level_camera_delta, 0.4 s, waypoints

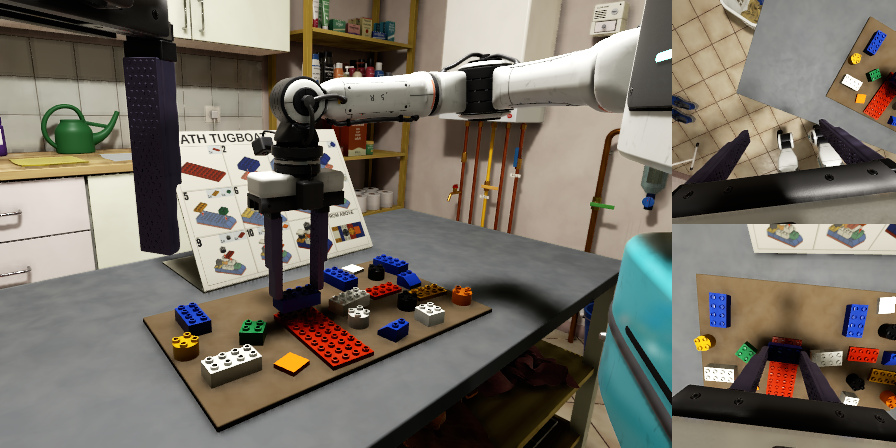R -50 253 591, 0 100 -1, 83 0 56, 57. L -135 83 206, 0 100 0, 32 0 95, 128. Base. Camera 318, 1 26 97, 100 -3 0

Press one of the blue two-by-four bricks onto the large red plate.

R501508509501500500490 L500500500 B500500500
